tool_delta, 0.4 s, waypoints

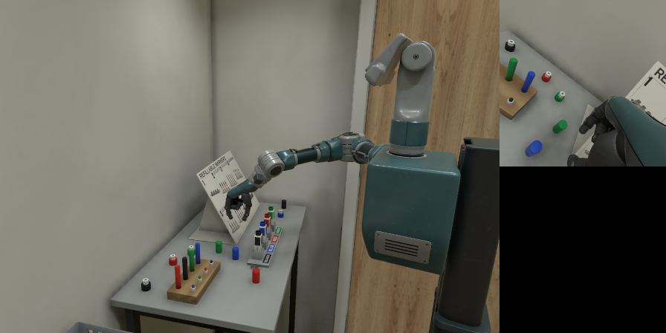R -38 476 1107, -3 100 -1, -97 -3 24, 19, tips 15 23 124, 15 71 126, 6 43 74, -10 40 66, -22 39 60. Base. Camera 617, 0 26 97, 100 -1 0

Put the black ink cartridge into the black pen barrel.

R639558507502499500501t500500500i500499500m500500500r500500499l500500500 B500500500
